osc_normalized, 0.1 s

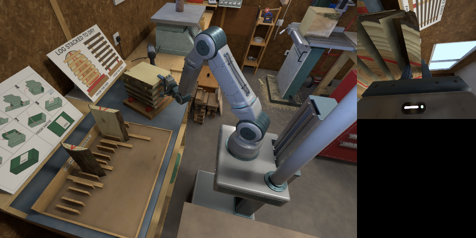R 579 -305 235, 79 -61 -1, 1 -1 100, 22. Base. Camera 270 547 844, 14 -67 -73, -97 -23 2

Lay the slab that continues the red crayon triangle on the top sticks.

[0.000, 0.000, -0.013, 0.012, 0.010, -0.006, 0.99, 0.000, 0.000, 0.000]
